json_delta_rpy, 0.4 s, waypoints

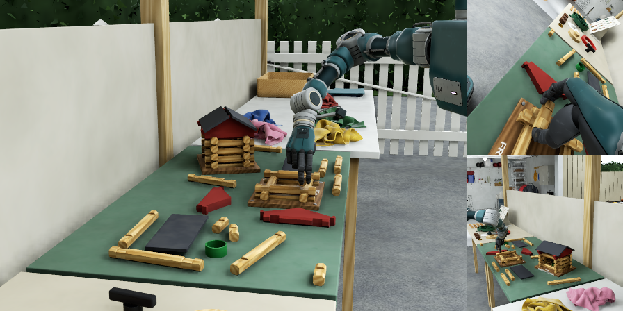R 397 -191 85, 0 1 -100, 35 94 1, 48, tips 15 15 124, 23 73 125, 6 84 126, -10 43 56, -22 42 50. Base. Camera 811 1352 524, -13 -96 -23, -99 14 -1

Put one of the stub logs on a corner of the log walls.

{"arm": {"position": {"x": -4.8, "y": -4.2, "z": -5.1}, "rotation": {"roll": -1.1, "pitch": 0.4, "yaw": 3.9}, "grip": 0.34, "thumb": {"thumb_x": -1.0, "thumb_y": 17.1, "thumb_z": -2.9}, "index": {"index_x": -0.2, "index_y": -0.2, "index_z": 0.0}, "middle": {"middle_x": 0.2, "middle_y": -15.5, "middle_z": -3.2}, "ring": {"ring_x": -0.1, "ring_y": 0.3, "ring_z": 0.0}, "little": {"little_x": 0.7, "little_y": -0.8, "little_z": 0.5}}}
